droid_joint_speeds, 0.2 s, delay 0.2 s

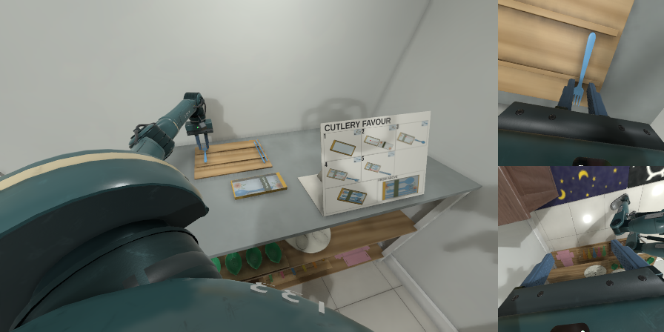R joints 12 135 -42 115 -41 53 104, 286 -481 166, 8 15 -98, -87 49 1, 107. L joints 51 64 -26 39 -120 97 -157, 406 680 52, -1 -5 -100, -85 52 -2, 24. Torso joints 327. Base. Head 45 40. Camera 89 60 485, 54 54 -64, 71 -71 0

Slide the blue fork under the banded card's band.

[0.00, 0.00, 0.00, 0.00, 0.00, 0.00, 0.00, 0.02, -0.03, -0.02, 0.00, -0.03, 0.01, -0.05, -0.01, 0.78, 0.000, 0.000, 0.000, 0.00, 0.00, 0.00]
